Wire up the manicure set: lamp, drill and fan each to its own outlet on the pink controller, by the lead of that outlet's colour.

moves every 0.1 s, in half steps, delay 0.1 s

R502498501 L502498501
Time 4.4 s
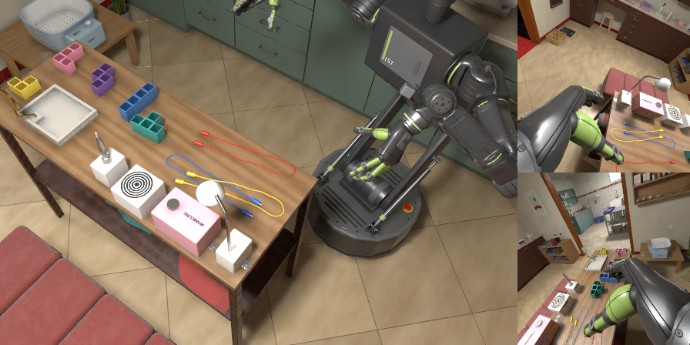C556 R501714523452559435418495556096t515488623i521606624m504606625r487607622l472604602e534706612 L564731419428563529514473595096t515512623i521394624m504394625r487393622l472396602e662736406

B502497502
B506491505
B512482511
B518473516
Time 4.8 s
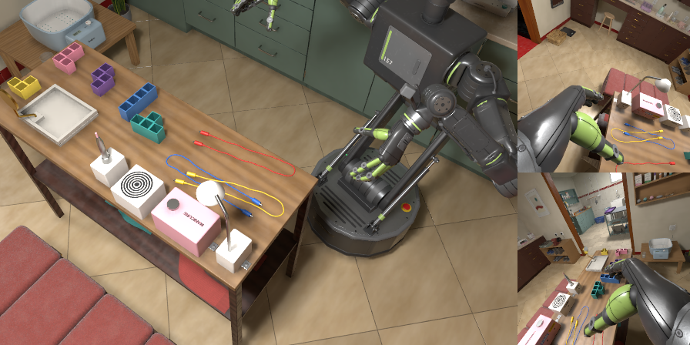C556 R500713522453559435417495556096t515488623i521606624m504606625r487607622l472604602e531706612 L564731419427563528514473595096t515512623i521394624m504394625r487393622l472396602e661736406

B524465521
B529458526
B534452530
B536448532
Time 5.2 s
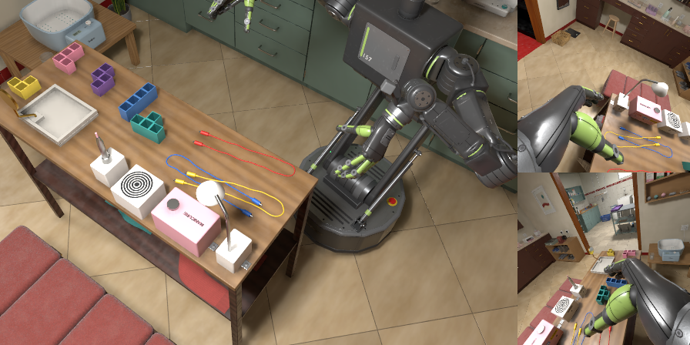C556 R482714519457559432413495550096t515488623i521606624m504606625r487607622l472604602e511707611 L553731420426563523507473596096t515512623i521394624m504394625r487393622l472396602e652736413

B538446533
B539445534
B539445534
B538446533
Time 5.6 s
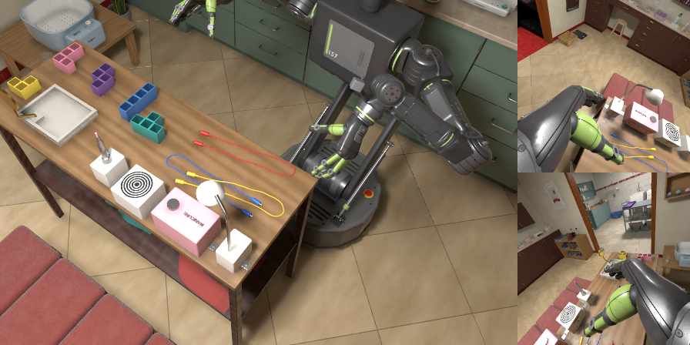C556 R456714511464559428409495541096t515488623i521606624m504606625r487607622l472604602e477706605 L537731420424563516497473596096t515512623i521394624m504394625r487393622l472396602e637736423

B535449531
B531455528
B527461524
B522468519
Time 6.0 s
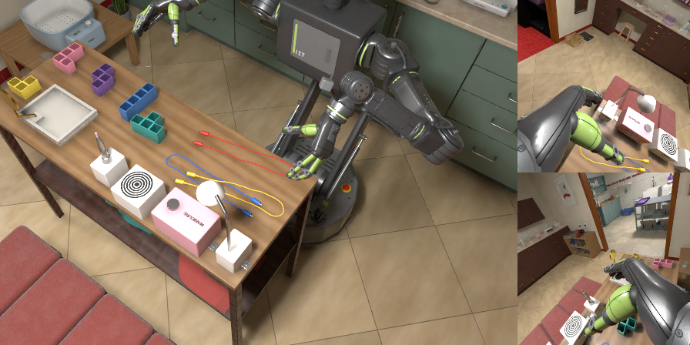C556 R433714502471559425406496533096t515488623i521606624m504606625r487607622l472604602e445706597 L522731418423563509489473596096t515512623i521394624m504394625r487393622l472396602e622736430

B517476515
B510485509
B504493504
hold
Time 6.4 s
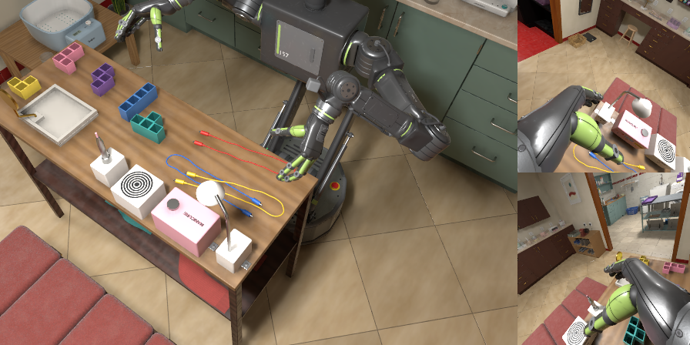C556 R425714497474559424404495529096t515488623i521606624m504606625r487607622l472604602e430706592 L516732417423563506485473595096t515512623i521394624m504394625r487393622l472396602e615736434

hold
hold
hold
hold
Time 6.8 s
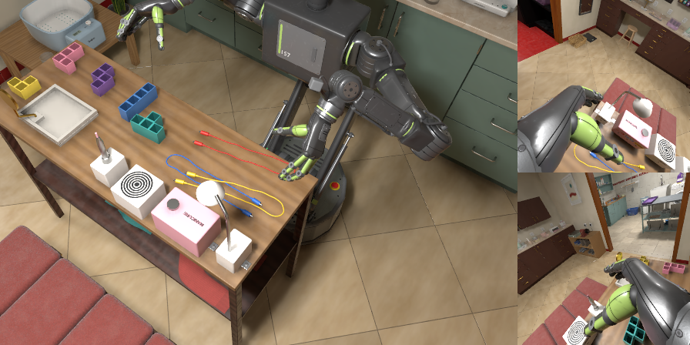C556 R426714497474559424404495529096t515488623i521606624m504606625r487607622l472604602e429706592 L518731417422563506485473595096t515512623i521394624m504394625r487393622l472396602e614736434

hold
hold
hold
hold
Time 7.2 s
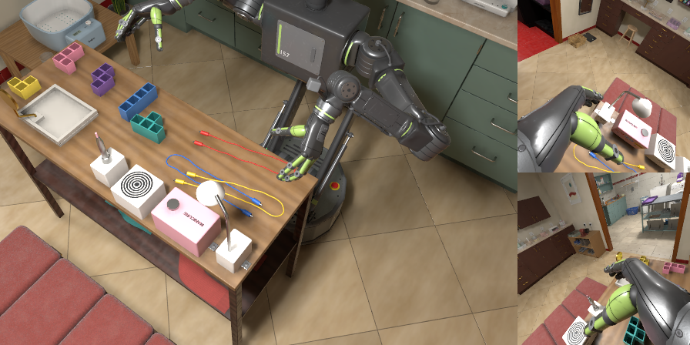C556 R425714497474559424404495529096t515488623i521606624m504606625r487607622l472604602e429706592 L517731417423563506485473595096t515512623i521394624m504394625r487393622l472396602e614736434

hold
Li499500500m500507500r500502500
Li497500500m500533494r500520501l501508504
Li495500500m501556473r501552487l503537506
Li495500500m502552456r502563458l507561486
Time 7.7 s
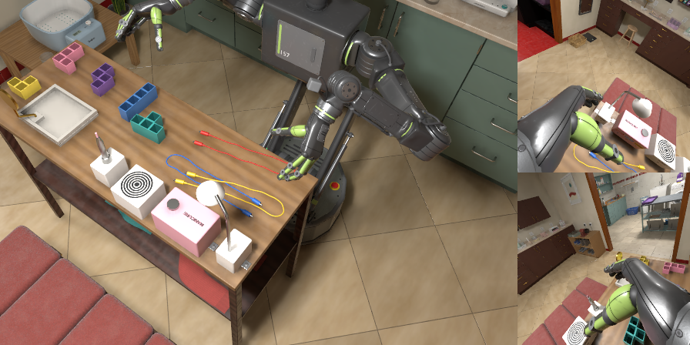C556 R425714497474559424404495529096t515488623i521606624m504606625r487607622l472604602e429706592 L517731417423563506485473595096t515512623i520394624m504405625r487398622l472397603e614736434

Lm501529460r502543447l507555457
Lr502516459l505528453
Lm501503492r501502485
Lm501501494r500500498l500499493
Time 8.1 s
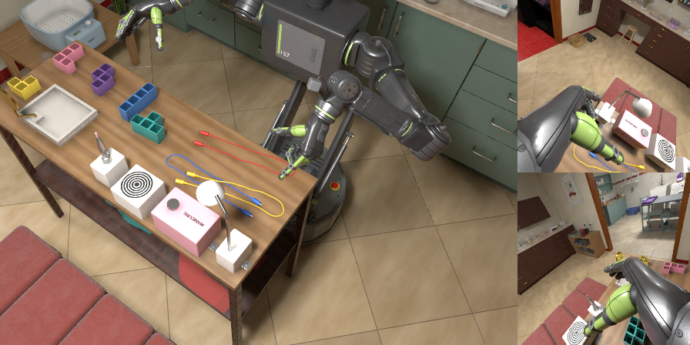C556 R425714497474559424404495529096t515488623i521606624m504606625r487607622l472604602e429706592 L517731417423563506485473595072t515512623i515395624m506456580r490460572l480462570e614736434

Lr500500498l500500498
Lm500499497r500499497l500500498
Lr500500498l500500498
Lr500500499
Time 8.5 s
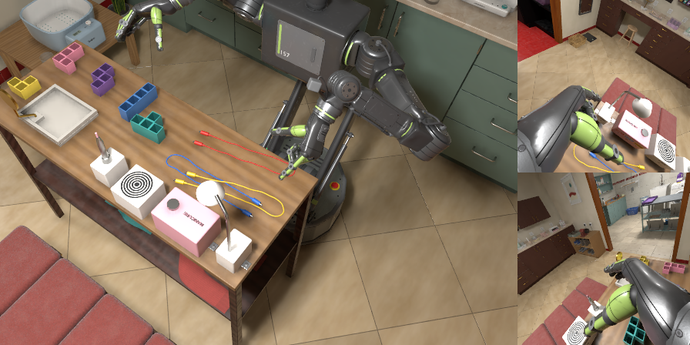C556 R425714497474559424404495529096t515488623i521606624m504606625r487607622l472604602e429706592 L517731417423563506485473595072t515512623i515395624m506457574r490460568l479461561e614736434

Lr500500499
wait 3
L488516511500504497500t500497501i500506501
L474534520497508495500t500488501i500517498
L459554531497512492500i500517497
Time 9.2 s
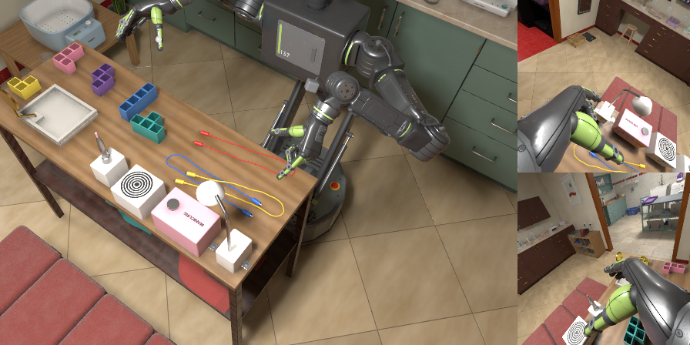C556 R425714497474559424404495529096t515488623i521606624m504606625r487607622l472604602e429706592 L515734418424564507487473595068t515511623i515398625m506456574r490460566l479461560e613737434

L450568539496514489500t500488500i500515490
L446574543495516488500t500491496i501513485
L446574543494516489500t500489490i501511487
L447572542494516489500t500488483i501510492
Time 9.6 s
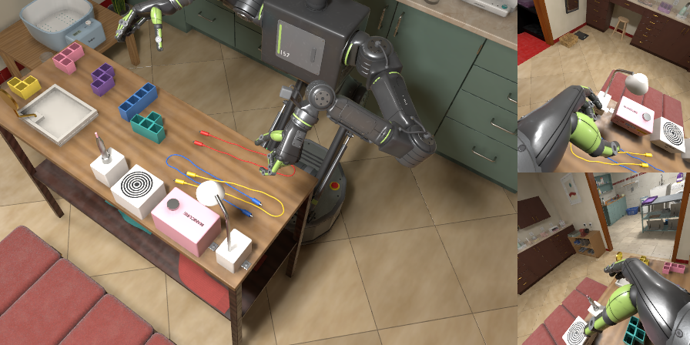C556 R425714497474559424404495529096t515488623i521606624m504606625r487607622l472604602e429706592 L506747425429570512494477597044t515497624i515419615m506456574r490460566l479461560e606741432

L447572542495516490500t501490485i501508498
L446572540495516490500t501489491i501505500
L446574540494516489500t501490497i500503500
L447574539494514489500t500498499i501504499l500499499
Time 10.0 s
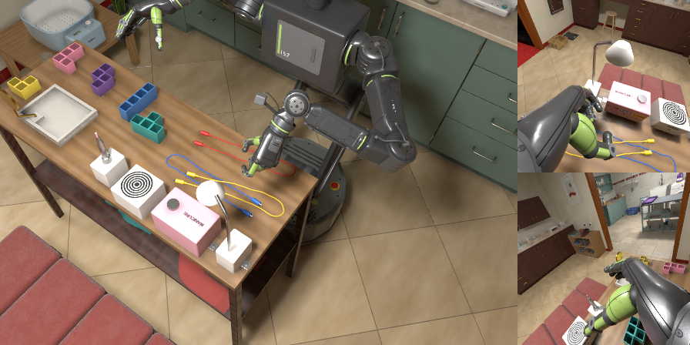C556 R425714497474559424404495529096t515488623i521606624m504606625r487607622l472604602e429706592 L493765435438576518505481598023t517481607i517430608m506456574r490460566l479461560e595747431

L447574542494514489500t499500500i500501500
L447574542492516491500t500499500
L447572542492516491500
L447572542492516491500t501500500i500501500l500500501
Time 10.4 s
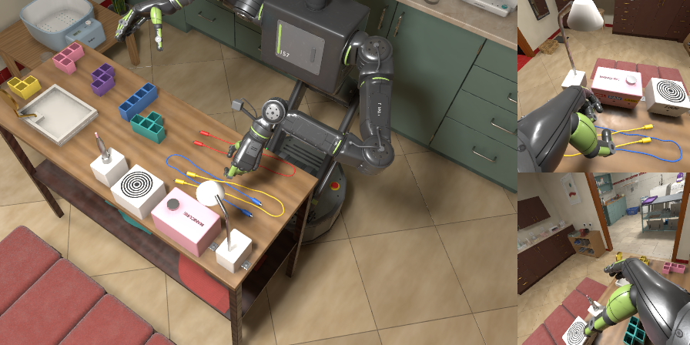C556 R425714497474559424404495529096t515488623i521606624m504606625r487607622l472604602e429706592 L481782444447582520515486598019t516478606i517432607m506456574r490460566l479461559e583754433

L449572540492516491500t501497499i501504499m500500499r500500499l500500499
L451566537491514492500t500498500i500499500m500500501r500500501l500500501
L458558532492512493500t500498500r500500501
L469544526494510495500m500500501r500500501
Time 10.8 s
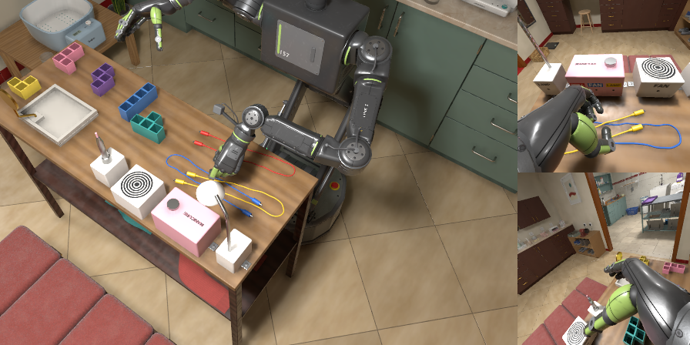C556 R425714497474559424404495529096t515488623i521606624m504606625r487607622l472604602e429706592 L470797452455587521525490596016t517475606i518433607m506456574r490460566l478461559e570760437

L480532520495506496500
L491516511
hold
hold
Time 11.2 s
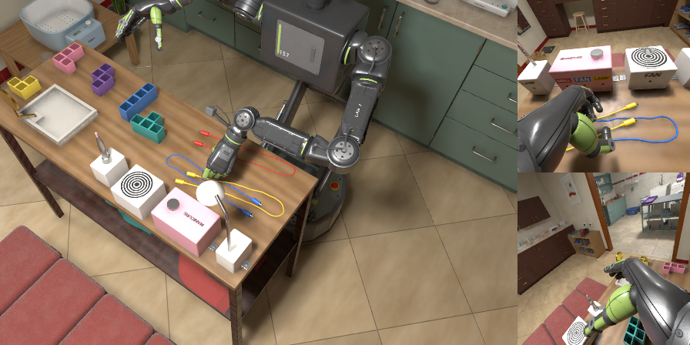C556 R425714497474559424404495529096t515488623i521606624m504606625r487607622l472604602e429706592 L466804456458588520529492595016t517475606i517431607m506456575r490460567l478461560e564762440

hold
L502498501
L499500502500502500500t500495500i500505500
L492512506
L485526511t500498500i499500500
L477546514500502500500t500498499i500502499m500500499r500500499l501500499
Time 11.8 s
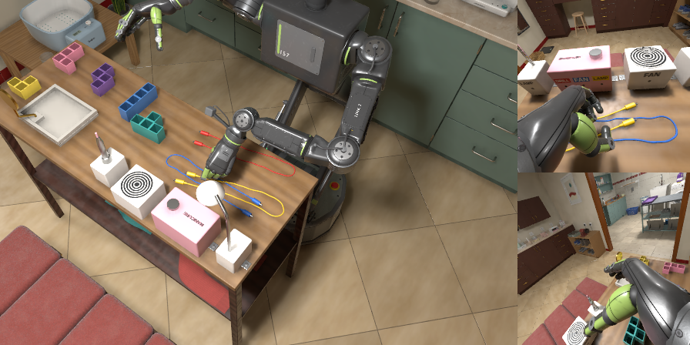C556 R425714497474559424404495529096t515488623i521606624m504606625r487607622l472604602e429706592 L465805456458588521529491595012t517472606i517434608m506456575r490460567l478461560e564763440

L473558516t500499500i500501500
L482552511t500500499i500504499
L492538506500500503500t501500501i500501501
L499524502t501498499i501503499
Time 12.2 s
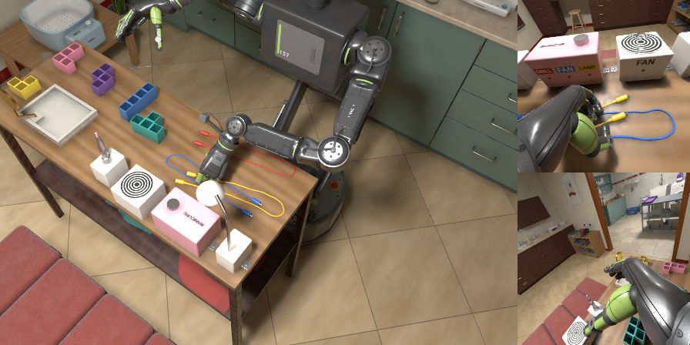C556 R425714497474559424404495529096t515488623i521606624m504606625r487607622l472604602e429706592 L460815459459589521531491595009t517470606i518435607m506456574r490460566l479461559e559768444

L502518501t500501500i500500501m500500501
Lt500500501
L502500501t500501501
hold
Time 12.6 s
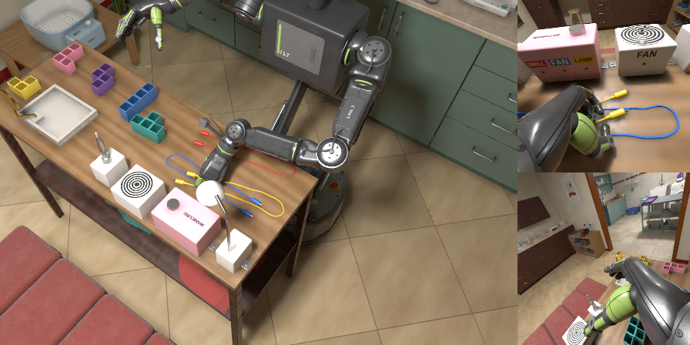C556 R425714497474559424404495529096t515488623i521606624m504606625r487607622l472604602e429706592 L459820459458588522531491595009t517470606i518436608m506457574r490460566l479461559e559770445

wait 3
L504496501
L506494500
hold
hold
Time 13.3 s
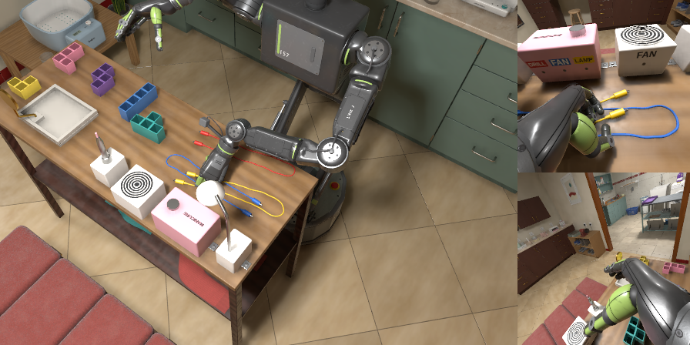C556 R425714497474559424404495529096t515488623i521606624m504606625r487607622l472604602e429706592 L460820459458588521530491595009t518470607i518436608m506457574r490460566l479461559e559770445

L502498501
hold
L502502501
L503506500
L503506500
hold
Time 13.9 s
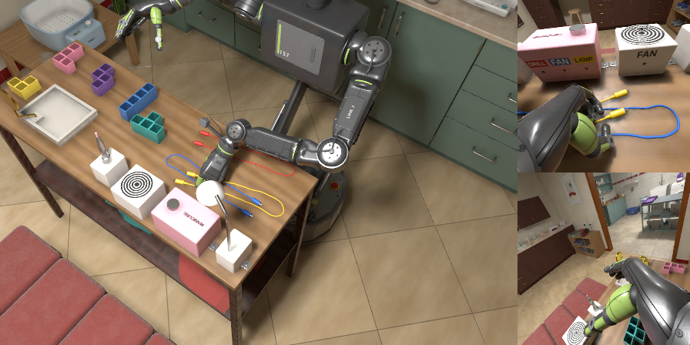C556 R425714497474559424404495529096t515488623i521606624m504606625r487607622l472604602e429706592 L460821459458588521531491595009t518470607i518436608m506457574r490460566l479461559e559770445

hold
hold
L502500501
L502502501
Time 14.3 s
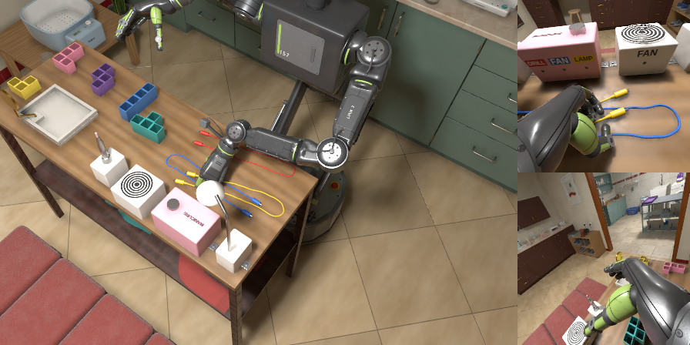C556 R425714497474559424404495529096t515488623i521606624m504606625r487607622l472604602e429706592 L460821459458588521531492595009t518470607i518436608m506457574r490460566l479461559e559770445

L504504501i500499500
L504504501
Li499499500
hold
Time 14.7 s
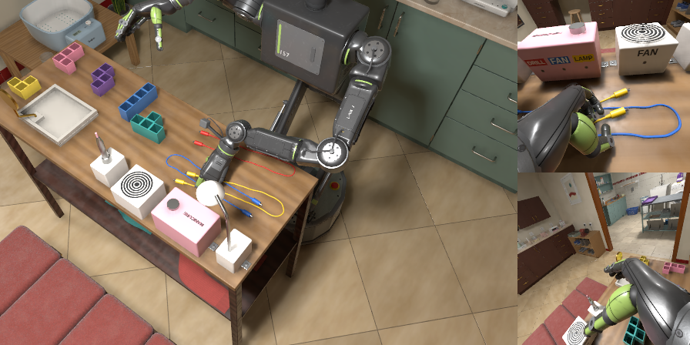C556 R425714497474559424404495529096t515488623i521606624m504606625r487607622l472604602e429706592 L460822459458588521531492595009t518470607i518436607m506457574r490460566l479461559e559771446

hold
hold
L497502503
L492502503
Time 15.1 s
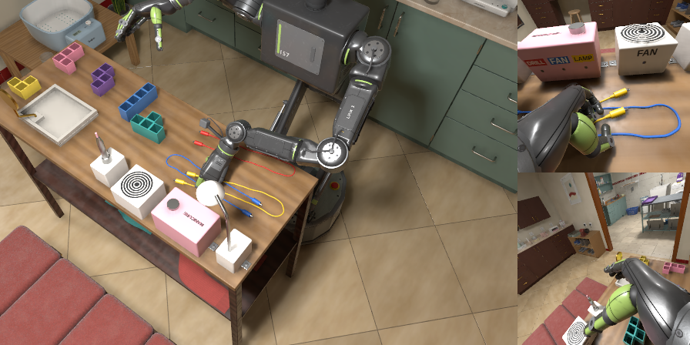C556 R425714497474559424404495529096t515488623i521606624m504606625r487607622l472604602e429706592 L459822459458588521531492595009t518470607i518436607m506457575r490460566l479461559e559771446

L486502507
L482502508
L482502508
L483502507i499499502
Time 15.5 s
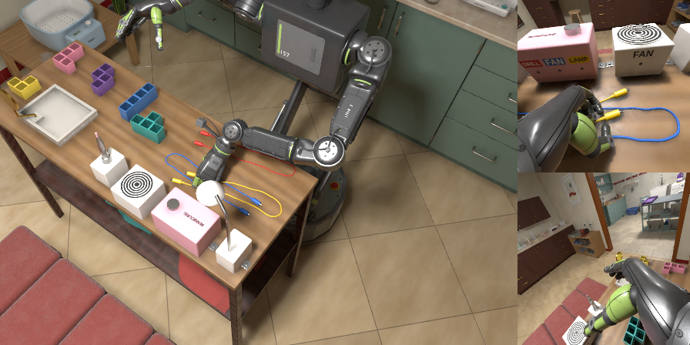C556 R425714497474559424404495529096t515488623i521606624m504606625r487607622l472604602e429706592 L457822460458588521530492595009t518470607i518436607m506457575r490460566l479461559e557771447

L489502506
L493502505
hold
Li499498502
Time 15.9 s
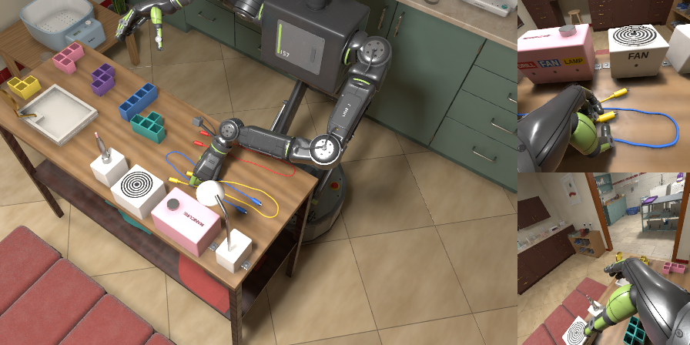C556 R425714497474559424404495529096t515488623i521606624m504606625r487607622l472604602e429706592 L454822461458588521530492595009t518470607i518436607m506457575r490460566l479461559e554770448

L500502503
hold
Lt500495500i500504501
hold
Li501505500
Lt500498500i501505500
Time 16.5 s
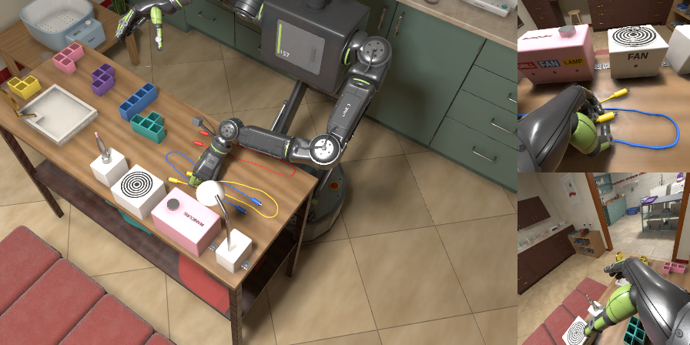C556 R425714497474559424404495529096t515488623i521606624m504606625r487607622l472604602e429706592 L454821461458588521530492595005t518467607i518438608m506457575r490460566l479461559e554770448

Li501505500
Lt500500499i500503499m500500499
Lt501495497i501506497m500500497r500500498l500500498
Lt501491495i502509495r500500497
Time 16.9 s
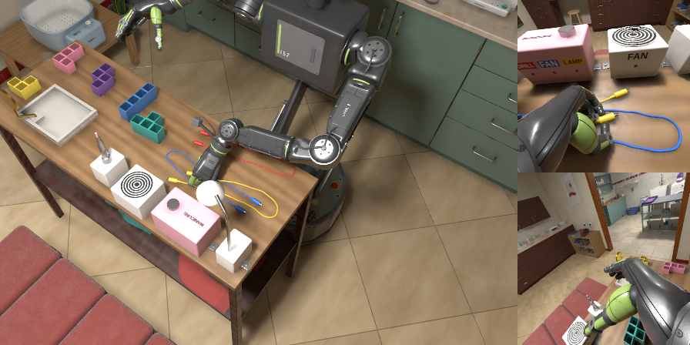C556 R425714497474559424404495529096t515488623i521606624m504606625r487607622l472604602e429706592 L454821461458588521530492595003t518467607i519441608m506457574r490460566l479461559e554770448

Lm500500497l500500497
Li501508496m500500497r500500497
Lm500500497r500500497l501499498
Lm500500497l501499498
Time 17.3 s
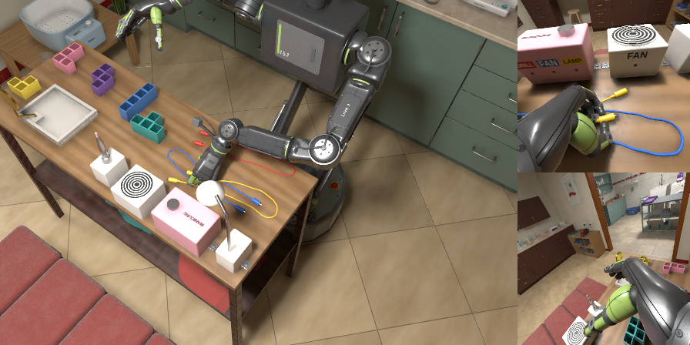C556 R425714497474559424404495529096t515488623i521606624m504606625r487607622l472604602e429706592 L454822461458588521530492595001t518465606i520442607m506456571r490460563l479460556e554771448

Lm500500497r500500497l500499498
hold
L504496501i501509496m500500497r500499497l500500498
L504488501
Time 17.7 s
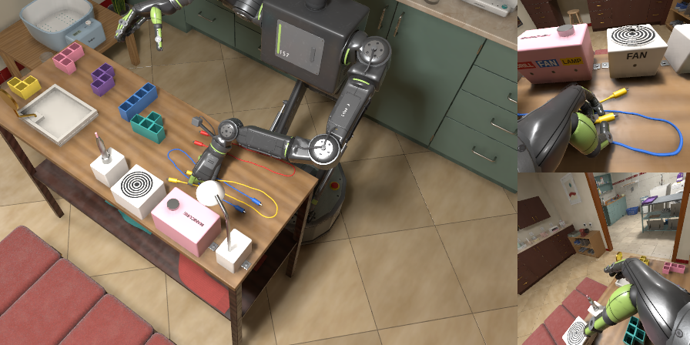C556 R425714497474559424404495529096t515488623i521606624m504606625r487607622l472604602e429706592 L454822461458588521531492595001t518465606i519442607m506456567r490460559l479459554e554770448

L508470499500496500500m500500497l500499498
L520440499501488498500t500494497i501507497m500499498r499499499
L535420499504478498500t500497499i501504499
L551420500504470498500t501496498i501505498r500499499
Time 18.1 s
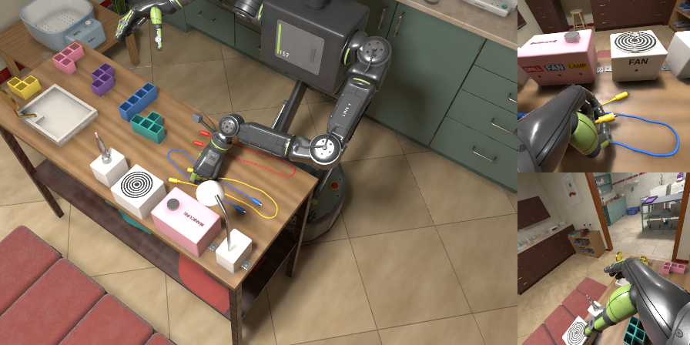C556 R425714497474559424404495529096t515488623i521606624m504606625r487607622l472604602e429706592 L455815461457588520527491596001t518466606i518442608m506456564r490459557l478459552e554768447

L564432497504464498500t501495498i501506497r500498499e509460478
L569438494504462498500t501493497i501507496e511450475
L573444492506462500500i501508496e512438474
L577450491506462500500t501492496i502508495e517428472
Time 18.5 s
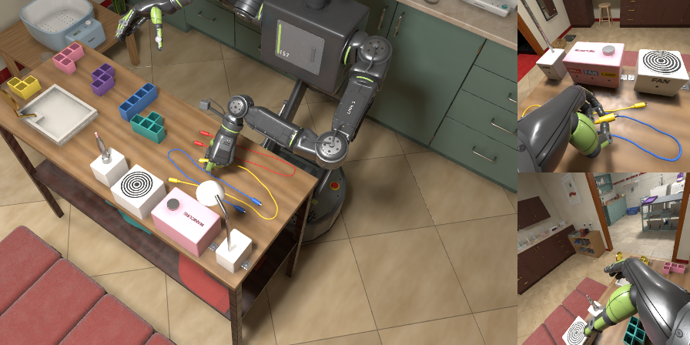C556 R425714497474559424404495529096t515488623i521606624m504606625r487607622l472604602e429706592 L466802460454588513506488599002t518466606i518442608m506455563r490458556l478458551e557760442

L581456486507462498500t501491496l500500499e521420473
L584462480507462498500e525416477
L585468476506462500500m500499499e535416478
Re501500498 L585476473506462500500e539422483
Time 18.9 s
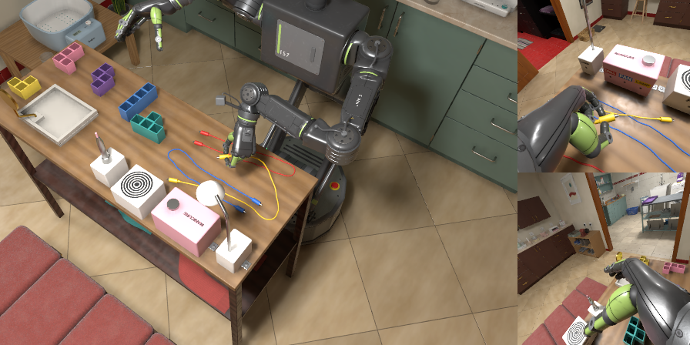C556 R425714497474559424404495529096t515488623i521606624m504606625r487607622l472604602e429706592 L484791456452588502475484595002t518466606i519443608m506455563r490457556l478458551e562744436

L586480472506462500500e543422487
L586482469506462500500e548432491
L586484466506460500500e551440494
L584490462506460500500e556462494
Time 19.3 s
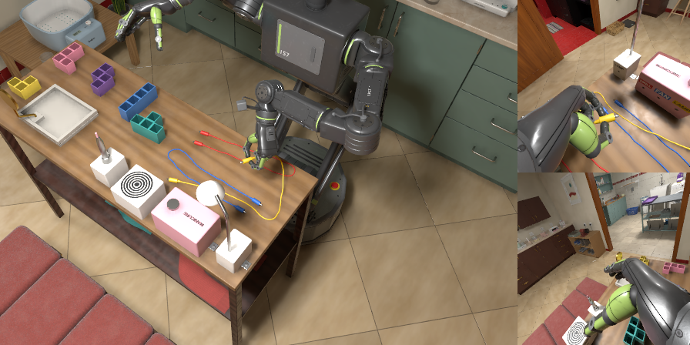C556 R425714497474559424404495529096t515488623i521606624m504606625r487607622l472604602e429706592 L501787450452587492450480584002t518466606i519443608m506454562r490457556l478458551e571728433

L579492458504462501500e563484492
L578500454506462502500t501492496i501507496
L573506450503464503500t500495498i500505498
L570516442503468503500t500496498i500504498m500501501
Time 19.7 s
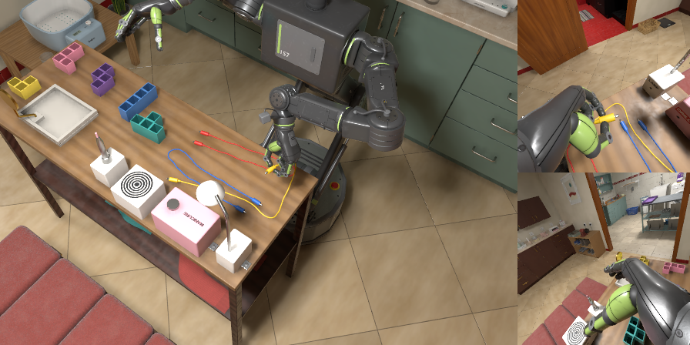C556 R425714497474559424404495529096t515488623i521606624m504606625r487607622l472604602e429706592 L516785442454587483431477569002t518466606i519443608m506454562r490457556l478458551e585724431

L555526437502478501500l501500501
L527542430500488500500r500500501
L487550436500496500500m500500501
L446550455
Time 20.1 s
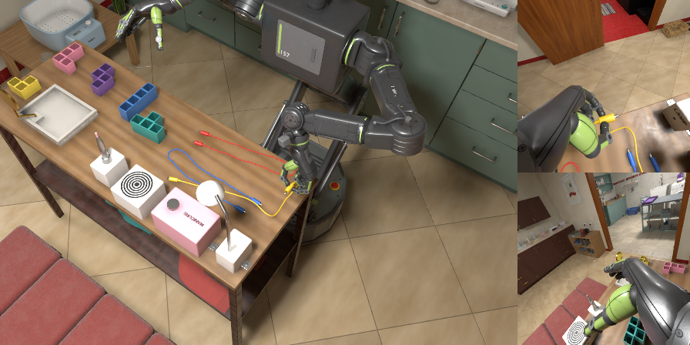C556 R425714497474559424404495529096t515488623i521606624m504606625r487607622l472604602e429706592 L529792427457587476419474553002t517466606i518442608m506455563r490457556l478458551e597728431

L419544471t501495498i501505497
L415536476t501494498i501506497r500500499
L428526476t501493497i501507496m500500499
L448516478t501492496i501508496
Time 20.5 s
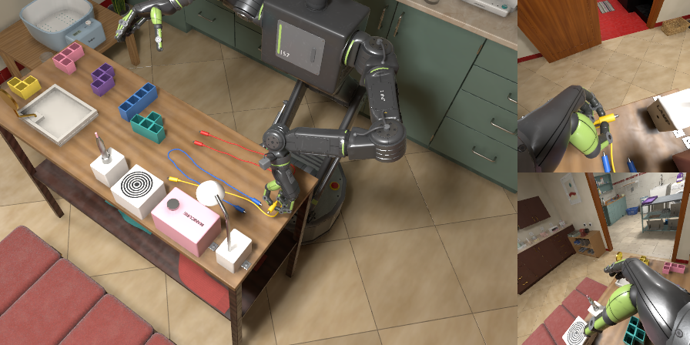C556 R425714497474559424404495529096t515488623i521606624m504606625r487607622l472604602e429706592 L515802418457587476419475552002t518466606i518442608m506455564r490457557l478458552e585734431

L466508484t501491496l500500499
L484502491t501492496
Lt501495498i501505498
Lt501496498i501504498
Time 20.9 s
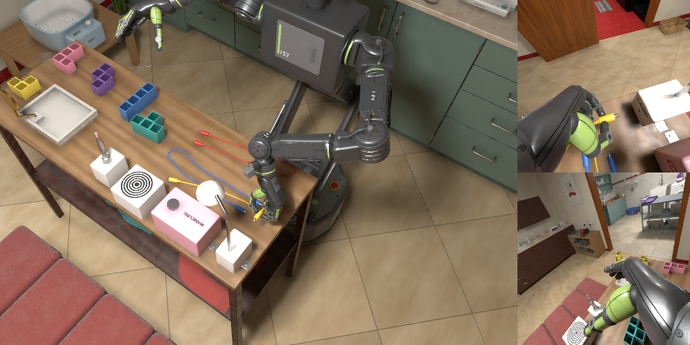C556 R425714497474559424404495529096t515488623i521606624m504606625r487607622l472604602e429706592 L506805414457587476419475552002t518466606i518443608m506455563r490457556l478458551e577736431

Lm500500501l500500501
Lt500496498r500500501
hold
L500504494499500502500
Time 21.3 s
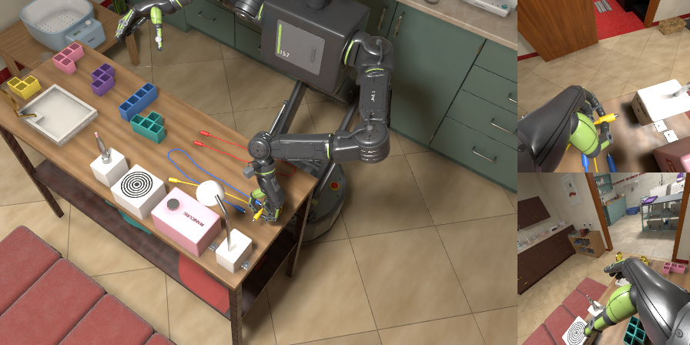C556 R425714497474559424404495529096t515488623i521606624m504606625r487607622l472604602e429706592 L506805415457587476419474552002t518466606i519442608m506455564r490457556l478458551e577736431

L493514486
L487526475497502503500
L482532469e478514504
L484528470497502503500
